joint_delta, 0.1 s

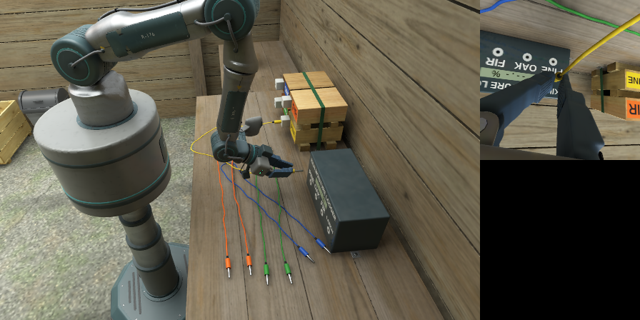R joints 27 68 125 -20 -69 4, 546 -175 118, 83 -6 -55, 16 98 14, 11. Torso joints 410. Camera 193 -873 810, 20 74 -65, 96 -29 -4

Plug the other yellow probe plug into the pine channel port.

R513496495476512497489
